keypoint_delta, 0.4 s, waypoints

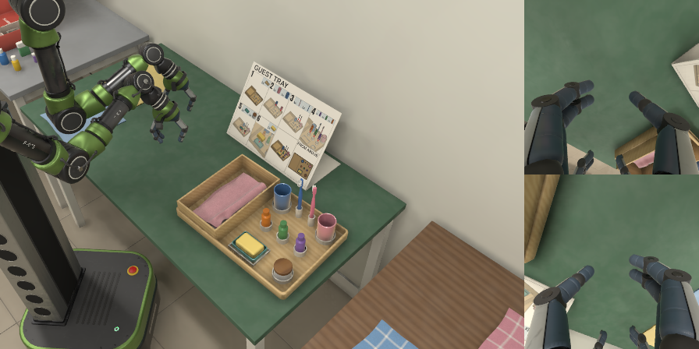R -312 1164 1294, 0 100 0, -100 0 7, 49, tips 0 -34 146, 12 33 147, -12 33 147. L -300 1164 1463, 1 100 -1, 100 -1 -8, 49, tips 0 34 146, 12 -33 147, -12 -32 147. Base. Camera 1312, 0 72 69, 100 0 0

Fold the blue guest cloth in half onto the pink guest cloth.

R498501504504499502495499501t500500500i500500500m500500500 L496500504504500502495499501t500500500i500500500m500501500 B500500500
